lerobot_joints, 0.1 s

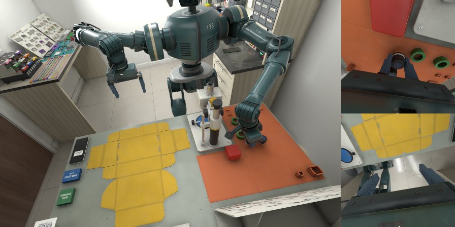R joints 1 109 16 123 -65 93 -144, 320 -358 246, 0 0 -100, 0 -100 0, 110. L joints 91 9 -110 61 -89 85 -38, 558 106 40, 0 26 -97, -100 0 0, 32. Torso joints 403. Base. Camera 897 -208 667, -69 0 -73, 15 98 -14
{"right_j1.pos": 0.8, "right_j2.pos": 108.9, "right_j3.pos": 15.6, "right_j4.pos": 123.2, "right_j5.pos": -65.3, "right_j6.pos": 92.7, "right_j7.pos": -143.7, "right_grip.pos": 100, "left_j1.pos": 90.9, "left_j2.pos": 9.4, "left_j3.pos": -109.9, "left_j4.pos": 61.4, "left_j5.pos": -88.9, "left_j6.pos": 84.8, "left_j7.pos": -38.0, "left_grip.pos": 29, "t1.pos": 403.1, "forward.pos": 0.0, "left.pos": 0.0, "turn_left.pos": 0.0}

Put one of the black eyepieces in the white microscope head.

{"right_j1.pos": 0.8, "right_j2.pos": 108.8, "right_j3.pos": 15.5, "right_j4.pos": 123.3, "right_j5.pos": -65.3, "right_j6.pos": 92.7, "right_j7.pos": -143.7, "right_grip.pos": 100, "left_j1.pos": 91.6, "left_j2.pos": 9.8, "left_j3.pos": -109.7, "left_j4.pos": 62.1, "left_j5.pos": -88.6, "left_j6.pos": 85.3, "left_j7.pos": -37.8, "left_grip.pos": 0, "t1.pos": 403.2, "forward.pos": 0.0, "left.pos": 0.0, "turn_left.pos": 0.0}
